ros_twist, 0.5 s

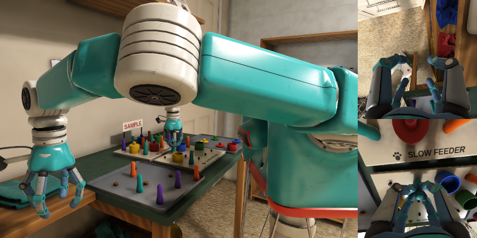R 396 -389 63, -1 -5 -100, -96 -26 3, 8, tips 0 -10 121, 12 0 123, 0 12 122, -9 0 122. L 575 245 112, 0 0 -100, 99 13 1, 60, tips 0 37 123, 37 0 123, 0 -37 123, -37 0 123. Base. Camera 289 676 363, 8 -98 -16, -100 -8 1

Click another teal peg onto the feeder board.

right_twist: {linear: {x: -0.001, y: 0.000, z: -0.020}, angular: {x: 0.00, y: 0.00, z: 0.00}}
right_gripper: {position: 0.000}
right_thumb: {thumb_x: -0.002, thumb_y: 0.002, thumb_z: -0.006}
right_index: {index_x: 0.000, index_y: -0.002, index_z: 0.007}
right_middle: {middle_x: -0.002, middle_y: 0.000, middle_z: 0.009}
right_ring: {ring_x: 0.002, ring_y: -0.002, ring_z: -0.008}
left_twist: {linear: {x: 0.000, y: 0.000, z: 0.000}, angular: {x: 0.00, y: 0.00, z: 0.00}}
left_gripper: {position: 0.060}
left_thumb: {thumb_x: 0.000, thumb_y: 0.000, thumb_z: 0.000}
left_index: {index_x: 0.000, index_y: 0.000, index_z: 0.000}
left_middle: {middle_x: 0.000, middle_y: 0.000, middle_z: 0.000}
left_ring: {ring_x: 0.000, ring_y: 0.000, ring_z: 0.000}
cmd_vel: {linear: {x: 0.000, y: 0.000}, angular: {z: 0.000}}
